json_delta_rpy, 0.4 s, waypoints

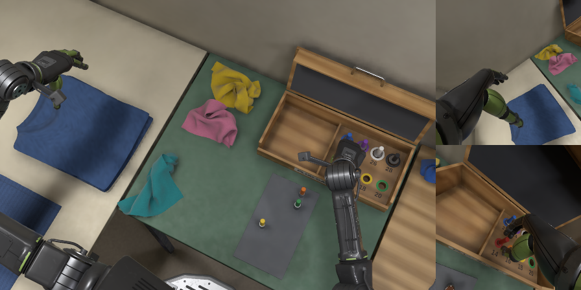R 640 -197 918, 2 1 -100, 100 1 2, 25, tips 15 27 124, 23 67 125, 6 67 126, -10 40 66, -21 39 59. L 421 450 1225, 0 0 -100, -100 -1 0, 96, tips 15 12 123, 21 -106 124, 4 -106 125, -13 -107 122, -28 -104 102. Base. Camera 84 -174 2371, 29 19 -94, 45 -89 -4

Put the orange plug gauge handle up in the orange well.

{"right": {"position": {"x": -15.1, "y": 5.4, "z": 33.2}, "rotation": {"roll": -0.3, "pitch": 0.1, "yaw": 3.5}, "grip": 0.32, "thumb": {"thumb_x": 0.0, "thumb_y": -2.9, "thumb_z": 1.0}, "index": {"index_x": 0.0, "index_y": 2.9, "index_z": 1.0}, "middle": {"middle_x": 0.0, "middle_y": 3.0, "middle_z": 0.0}, "little": {"little_x": 0.0, "little_y": -0.5, "little_z": 0.4}}, "left": {"position": {"x": -0.1, "y": 0.0, "z": 0.0}}}
